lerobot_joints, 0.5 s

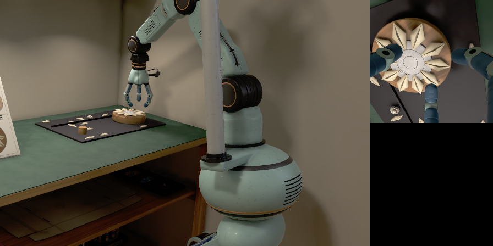R joints 8 25 94 -7 47 -135, 514 -101 98, 6 -13 -99, -68 72 -14, 62, tips 0 -47 147, 31 18 147, -30 17 147. Torso joints 188. Base. Camera -804 1252 518, 60 -76 -25, -77 -63 9
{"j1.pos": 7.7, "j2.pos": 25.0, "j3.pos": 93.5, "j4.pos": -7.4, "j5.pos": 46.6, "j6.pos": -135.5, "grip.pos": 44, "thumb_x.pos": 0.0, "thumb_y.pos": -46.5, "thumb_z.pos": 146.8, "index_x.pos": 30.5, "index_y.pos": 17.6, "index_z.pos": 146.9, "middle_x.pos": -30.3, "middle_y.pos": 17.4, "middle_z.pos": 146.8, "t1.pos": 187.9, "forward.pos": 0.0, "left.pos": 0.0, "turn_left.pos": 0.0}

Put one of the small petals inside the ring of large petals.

{"j1.pos": 3.1, "j2.pos": 18.6, "j3.pos": 107.4, "j4.pos": -19.2, "j5.pos": 38.8, "j6.pos": -108.0, "grip.pos": 18, "thumb_x.pos": 0.0, "thumb_y.pos": -22.0, "thumb_z.pos": 146.8, "index_x.pos": 16.4, "index_y.pos": 9.9, "index_z.pos": 146.9, "middle_x.pos": -16.2, "middle_y.pos": 9.7, "middle_z.pos": 146.9, "t1.pos": 187.9, "forward.pos": -0.2, "left.pos": 0.0, "turn_left.pos": 0.0}
